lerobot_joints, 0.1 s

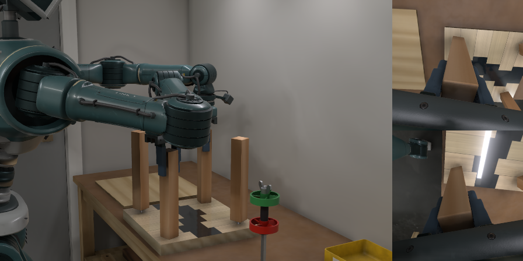R joints 78 48 -77 127 -95 98 -32, 354 -163 202, 1 -1 -100, 94 33 0, 34. L joints 86 11 -85 65 -95 92 44, 552 37 199, 1 0 -100, -17 -99 0, 35. Torso joints 440. Base. Camera -154 -1319 549, 44 88 -20, 89 -45 0
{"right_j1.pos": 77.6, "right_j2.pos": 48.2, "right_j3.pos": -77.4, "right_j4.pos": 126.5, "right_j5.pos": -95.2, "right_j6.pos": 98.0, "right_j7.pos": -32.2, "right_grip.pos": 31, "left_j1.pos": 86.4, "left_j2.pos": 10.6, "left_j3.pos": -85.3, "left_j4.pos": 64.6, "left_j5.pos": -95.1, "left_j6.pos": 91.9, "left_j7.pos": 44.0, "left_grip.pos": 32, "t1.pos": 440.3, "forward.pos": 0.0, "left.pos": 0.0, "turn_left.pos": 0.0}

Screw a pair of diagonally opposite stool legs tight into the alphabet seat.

{"right_j1.pos": 76.6, "right_j2.pos": 47.9, "right_j3.pos": -76.5, "right_j4.pos": 126.2, "right_j5.pos": -95.4, "right_j6.pos": 98.7, "right_j7.pos": -6.4, "right_grip.pos": 25, "left_j1.pos": 86.5, "left_j2.pos": 10.6, "left_j3.pos": -85.3, "left_j4.pos": 64.2, "left_j5.pos": -95.1, "left_j6.pos": 91.9, "left_j7.pos": 43.2, "left_grip.pos": 25, "t1.pos": 440.2, "forward.pos": -0.1, "left.pos": 0.0, "turn_left.pos": 0.0}
